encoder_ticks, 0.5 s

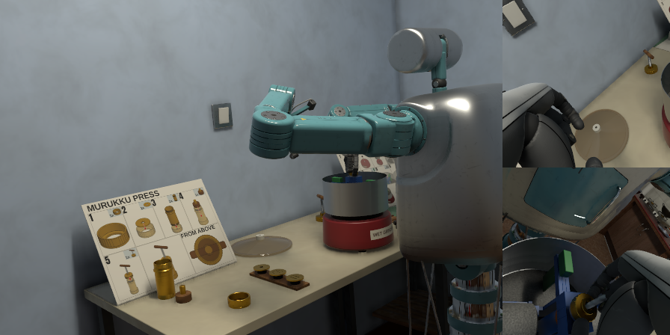R joints 99 23 -88 85 126 -86 -80, 426 -46 227, 1 -1 -100, -78 62 -1, 12, tips 16 27 106, 18 65 107, 7 43 68. L joints 113 71 -84 125 91 -67 48, 450 217 326, -7 -25 -97, -97 26 0, 25, tips 16 -19 106, 16 -75 108, 6 -43 74. Torso joints 284. Base. Camera -634 1283 528, 76 -64 -14, -65 -75 -10
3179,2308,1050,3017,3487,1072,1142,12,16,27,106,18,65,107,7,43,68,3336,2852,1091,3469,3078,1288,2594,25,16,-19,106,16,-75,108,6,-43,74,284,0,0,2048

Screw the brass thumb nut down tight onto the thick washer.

3329,2494,869,3346,3240,1536,1925,0,18,31,105,18,59,105,7,43,64,3337,2853,1092,3468,3079,1288,2593,25,16,-19,106,16,-75,108,6,-43,74,284,0,0,2048
